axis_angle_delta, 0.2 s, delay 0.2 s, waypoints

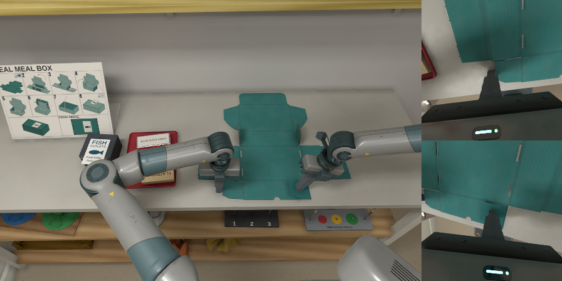R 508 -86 20, 1 27 -96, 1 -96 -27, 0. L 505 204 12, 0 0 -100, 1 -100 0, 0. Base. Camera -7 218 972, 61 1 -80, 0 -100 -1

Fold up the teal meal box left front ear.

right position: -0.3 0.2 -1.7; rotation: 0.09 0.97 0.22 1.0
left position: 0.1 -0.7 0.5; rotation: -0.97 0.22 0.09 0.6
base: 0.0 0.0 -0.1
